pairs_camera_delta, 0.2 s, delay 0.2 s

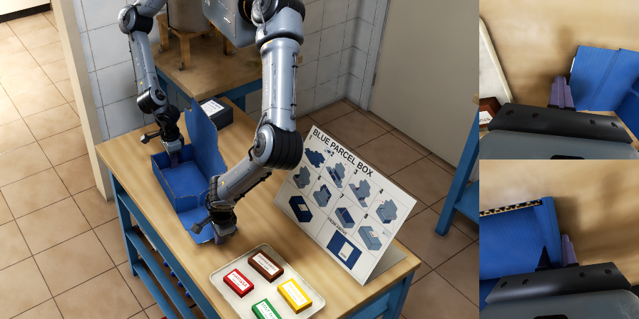R -243 12 1926, 0 75 66, -45 -59 67, 14. L -62 252 1649, -6 67 74, -43 -68 59, 0. Base. Camera 1282, 0 -76 -65

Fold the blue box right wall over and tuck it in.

R: position x=+3 y=+3 z=+4 rotation rx=+0.4 ry=-0.1 rz=+0.0 grip=-3 | L: position x=-2 y=-3 z=+6 rotation rx=+5.5 ry=-1.9 rz=+1.7 | base forward=+0 left=+0 turn_left=+0.0
